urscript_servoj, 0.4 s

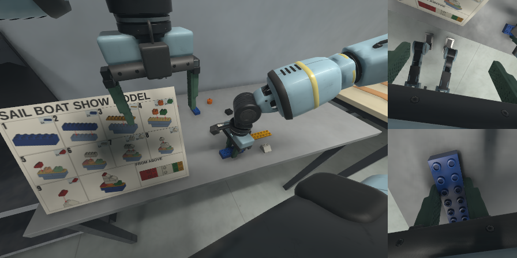R joints -19 132 32 122 99 -55 -29, 440 -290 13, 0 0 -100, 100 -5 0, 31. L joints 153 3 -86 83 120 -99 83, 428 -57 292, 0 0 -100, 0 -100 0, 110. Torso joints 315. Base. Head -23 45. Camera 218 -32 439, 65 -28 -70, -39 -92 0
servoj([-0.3274, 2.3006, 0.5639, 2.1241, 1.7239, -0.9635, -0.5086]) # right
rq_move(183) # right
servoj([2.6774, 0.0501, -1.5011, 1.4418, 2.0890, -1.7210, 1.4512]) # left
rq_move(0) # left
set_torso([0.315])
set_base([0.000, 0.000, 0.0000])
set_head([-0.4052, 0.7786])

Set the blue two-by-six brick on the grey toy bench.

servoj([-0.2902, 2.2934, 0.5756, 2.1264, 1.7624, -0.9966, -0.5289]) # right
rq_move(254) # right
